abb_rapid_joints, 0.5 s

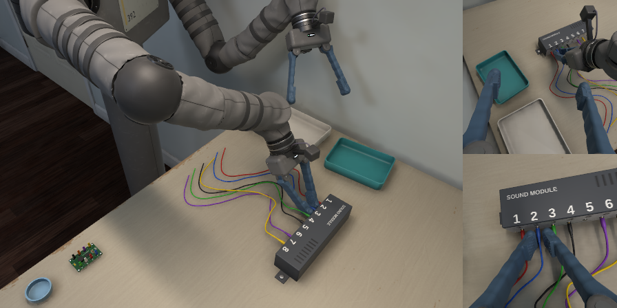R joints 89 33 -123 98 -156 74 90, 624 -230 21, 52 -22 -83, -39 -92 0, 10. L joints 33 -13 -12 106 154 132 -80, 584 -39 210, 38 -56 -73, -85 -52 -5, 124. Camera 625 -815 718, -23 69 -69, 95 32 0
T_ROB_R: MoveAbsJ [89.1,33.0,-123.5,98.4,-156.5,74.3,90.1], vmax, fine, tool0;
T_ROB_R: g_MoveTo 10.0;
T_ROB_L: MoveAbsJ [33.1,-13.1,-11.7,105.8,153.9,132.4,-80.1], vmax, fine, tool0;
T_ROB_L: g_MoveTo 124.0;

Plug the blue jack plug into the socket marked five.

T_ROB_R: MoveAbsJ [88.9,33.0,-123.4,98.2,-156.5,74.2,90.1], vmax, fine, tool0;
T_ROB_R: g_MoveTo 1.8;
